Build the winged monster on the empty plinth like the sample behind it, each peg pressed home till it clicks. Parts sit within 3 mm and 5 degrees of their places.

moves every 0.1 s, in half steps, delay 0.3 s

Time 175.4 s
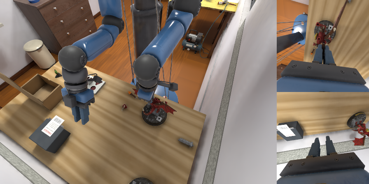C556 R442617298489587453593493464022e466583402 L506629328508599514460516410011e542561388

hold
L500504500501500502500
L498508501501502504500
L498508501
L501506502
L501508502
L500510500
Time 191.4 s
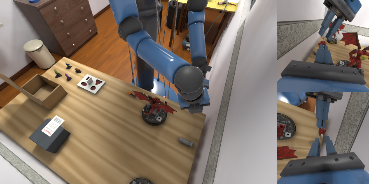C556 R552624313538592506593462497022e488575377 L555633322471509405405502530004e571583445

R462442516515518472500 L490484503482506481500
R454434523519520466500 L483478504477508475500
R446432526519522463500 L478474505470510470500
R443432529519522463500 L477470506465512464500
R442436530521522462500 L475468508462512461500
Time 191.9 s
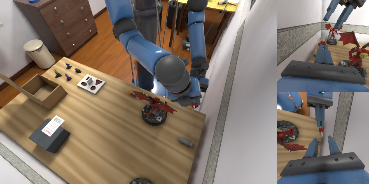C556 R544612315553585509585449485044e482578380 L554631323468504405406514532004e571583444

R436446529521522462500 L475466508461514459500
R430462532519522461500 L472466507461514459500
R424478534519522461500 L472470507462514461500
R424494534519522463500 L474470509461514459500
R431506529517520468500 L474470509461514459500
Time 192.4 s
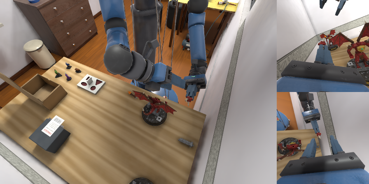C556 R527595322580559508557429458047e471582392 L547622324455486412423556530004e571583441

R441514526515516472500 L472470510462512461500
R454516523512512477500 L474472509462512461500
R476516518507508486500 L475472508462514461500
R500514510503504495500 L474472509461514459500
R511508504 L475474510463514458500
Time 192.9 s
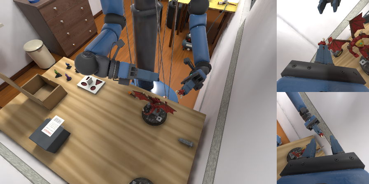C556 R509595331595531499524424439047e468583408 L539614327438477425454588511004e572583437

L475474510464514460500
R502500499 L475474510462514461500
L474476509462514461500
R500500500 L474476509462512461500
L475476510462512461500
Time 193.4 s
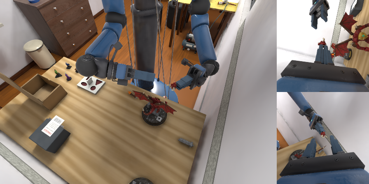C556 R508598332596527497519425437047e469583412 L531606330419482445494597476004e572583435

L476478509464512462500
L478480508466512466500
L482482507472512469500
L487486506477510475500
L488490505482506481500
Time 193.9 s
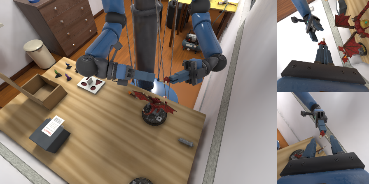C556 R508598332596527497520425437047e469583412 L525601332410495458520582447004e572583434

L491492502487504487500
L496496501494502492500
L498498501497500497500
hold
hold
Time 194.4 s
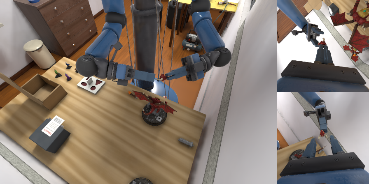C556 R508598332596527497520425437047e469583412 L522598333407506464531566431004e572583434

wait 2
R513504500500498500500
R527510498
R533510499
R528508500
R521506501
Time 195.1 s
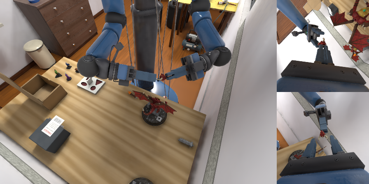C556 R510598332596527498520425437047e469583412 L522598333407506464531565431004e572583434

R513504500
L500498500
hold
R500498500500500500460
R500498500500500500460
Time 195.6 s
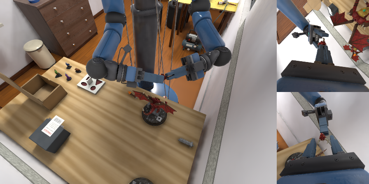C556 R516600332596527498520425437047e469583413 L522598333407506464531565431004e572583434

R500500500500500500460
hold
hold
R500500500500500500464
hold
hold
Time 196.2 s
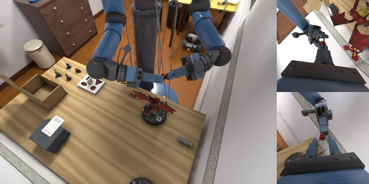C556 R516600332596527498520425437035e468583413 L522598333407506464531565431004e572583434

hold
hold
hold
hold
L500500500500500500518
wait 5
L508498504
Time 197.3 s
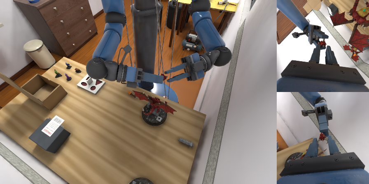C556 R516600332596527498520425437034e468583413 L522598333407506464531565431022e572583434

L525498511
L536498515
L538500515500500497500
R501502502498500504500 L540504514501498486500
R500506500496500514500 L541514512504494471500
R500512500492502525500 L546522511505490459500
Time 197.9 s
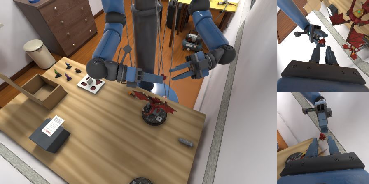C556 R516600332596527498520425437034e468583413 L528597335407507463532565431022e572583435

R502518499490504535500 L553526514506488451500
R502524499489504543500 L557530515508488444500
R502528499487504550500 L560532513508488444500
R500528497482506554500 L561532511508488444500
R497526497483506555500 L563532513508486444500
